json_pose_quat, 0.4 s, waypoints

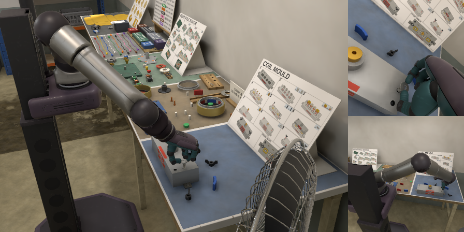R 338 -491 75, 1 0 -100, 100 0 1, 7, tips 18 30 107, 18 61 108, 6 44 64, -10 42 57, -22 41 52. Base. Camera 46 -1335 706, 26 85 -46, 95 -32 -4
{"arm": {"position": [0.338, -0.491, 0.075], "rotation": [0.003, 0.706, 0.708, 0.005], "gripper": 0.007, "thumb": [0.018, 0.030, 0.107], "index": [0.018, 0.061, 0.108], "middle": [0.006, 0.044, 0.064], "ring": [-0.010, 0.042, 0.057], "little": [-0.022, 0.041, 0.052]}, "base": [0.000, 0.000, 0.000]}

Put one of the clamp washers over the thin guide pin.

{"arm": {"position": [0.338, -0.492, 0.069], "rotation": [0.012, 0.706, 0.708, 0.016], "gripper": 0.000, "thumb": [0.017, 0.033, 0.105], "index": [0.019, 0.054, 0.105], "middle": [0.006, 0.045, 0.064], "ring": [-0.011, 0.042, 0.057], "little": [-0.021, 0.041, 0.052]}}
